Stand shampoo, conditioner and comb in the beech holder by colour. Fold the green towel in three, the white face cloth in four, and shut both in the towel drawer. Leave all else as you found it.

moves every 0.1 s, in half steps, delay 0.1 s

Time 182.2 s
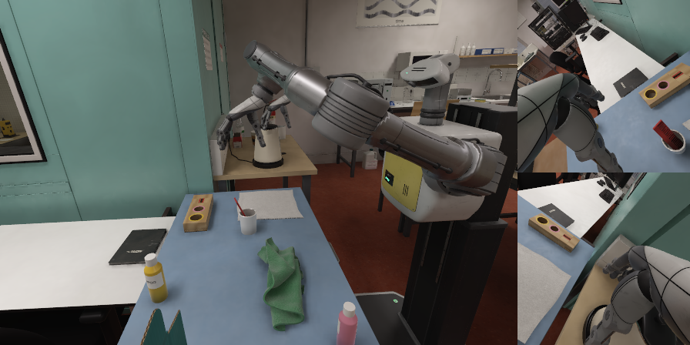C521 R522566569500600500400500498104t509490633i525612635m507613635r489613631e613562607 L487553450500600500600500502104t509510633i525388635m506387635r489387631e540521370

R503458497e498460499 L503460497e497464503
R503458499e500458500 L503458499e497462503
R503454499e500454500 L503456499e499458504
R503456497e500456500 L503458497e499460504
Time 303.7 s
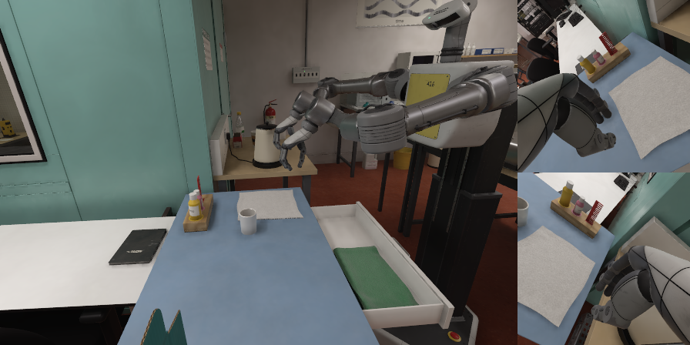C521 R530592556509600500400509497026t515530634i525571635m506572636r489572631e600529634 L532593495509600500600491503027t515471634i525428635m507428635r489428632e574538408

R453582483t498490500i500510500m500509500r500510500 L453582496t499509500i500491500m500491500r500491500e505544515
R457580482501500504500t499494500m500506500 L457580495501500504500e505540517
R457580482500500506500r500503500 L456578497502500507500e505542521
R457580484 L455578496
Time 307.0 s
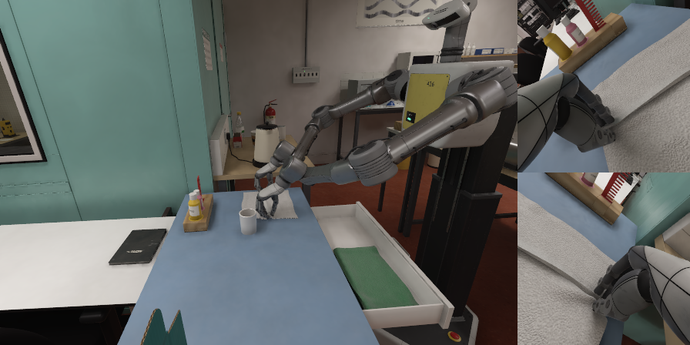C521 R504643549502600500400502497005t517539635i525561636m506560636r489558632e589564609 L506643495502600501600498503009t516465635i525442637m507438635r489447632e578565424

Rt501503500i500494500m500494500r500495500 Lt500498499i500503499m500506500
Rt500502499m500494499
Ri500499499m500493499 Lt501495499i499502499m500502499
Rt502513497i499493498m500496498 Lt502480495i498510497m499504498
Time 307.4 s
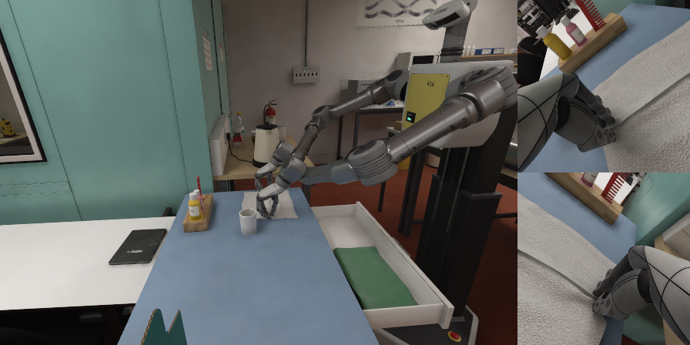C521 R504643549502600500400502497003t516537636i525557637m507556636r489552632e589564609 L506643495502600501600498503007t516466635i526443636m507442636r489448632e578565424

Rt503527491i497487494m499494496 Lt504468489i496516493m499507496
Rt505538484i496481491m499491494 Lt505460482i494521490m499510494
R504508499t505540482i495479490m499489494 Lt505463482
Rt505538482 Lt505464483
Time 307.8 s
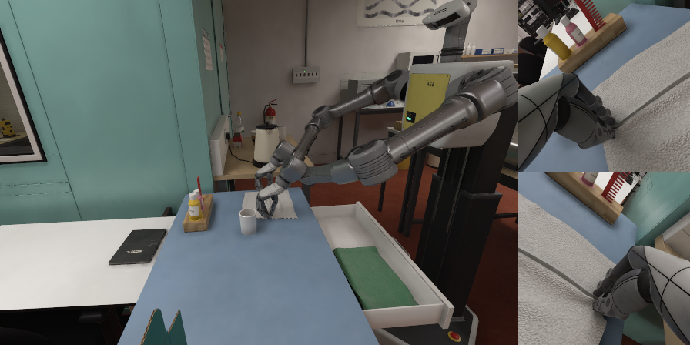C521 R504643549502600500400502497001t517540635i524557636m507557636r489552632e589564609 L506643495502600501600498503002t517461635i526445636m507442636r489448632e578565424

Rt505538482i496478490 Lt505464483m499511495
Rt505538482 Lt504464484
Rt505538482 Lt505464483
R503502499t505538482 L501502496t505464483
R503476499t505538482 L501476496t505464483
R503444499t505538482e491464514 L501444496t505464483
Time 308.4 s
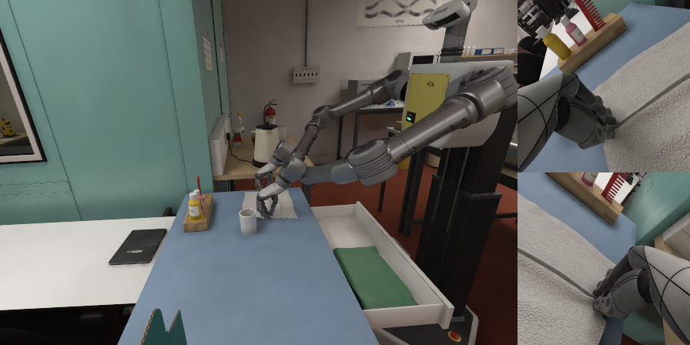C521 R504643549503600500400503497000t517541635i525557636m507557636r489552632e589564609 L506642495502600500600498503001t517460635i527445636m506442636r489448632e578565424

R503420499499500502500t505538482e489452519 L503422497t505464483
R504414499501500504500t505538482e491456518 L505416498499500504500t505464483
R503416499502500507500t505538482e495462515 L503416497499500508500t505464483
R499420497500498511500t505538482e499468515 L498418495500500513500t505464483
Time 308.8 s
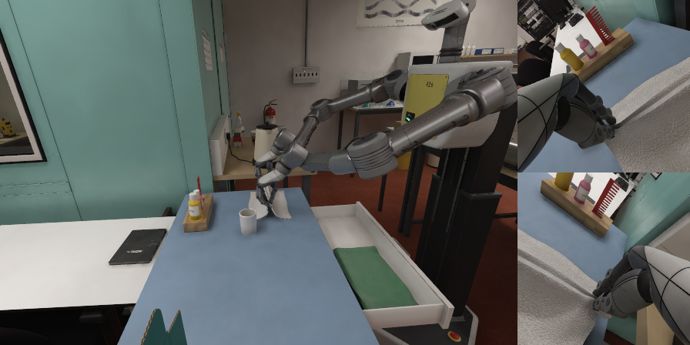C521 R504626549500600500400500497000t517541635i525557636m507557636r489552632e588556614 L506626495500600500600500503001t517460635i527445636m506442636r489448632e576558419

R493432495500498517500t505538482e503482514 L496434494498500516500t504464483
R494452498499500521500t505538482e509500512 L496454494499500521500t504465483
R503492499500500519500t505538482e513522505 L501492496500500519500t504465483
R515524501500500519500t505538482e522540504 L514524497498500516500t504465483
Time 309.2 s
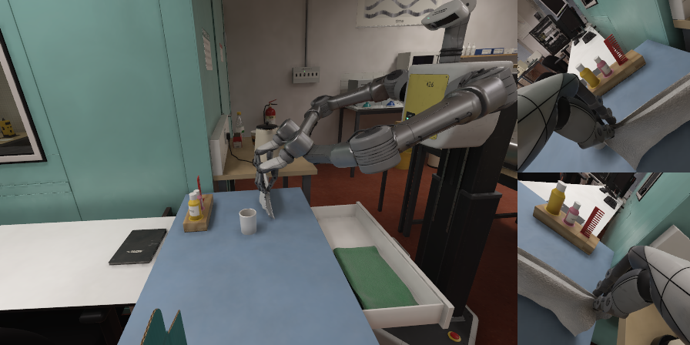C521 R502614548488599500401488497000t517541635i525557637m507557636r489552632e590552618 L504614494488599500599512503000t517460635i527444636m506442636r489448632e575553415

R546540502499500521500t505538482 L547542500500500519500t504465483
R576542502498500523500t505537482 L576542502500500523500t504465483
R584542503498500523500t505537482 L585540501498500523500t504465483e531556486
R582540504499500521500t505537482 L580540501499500521500t504465483e528550493
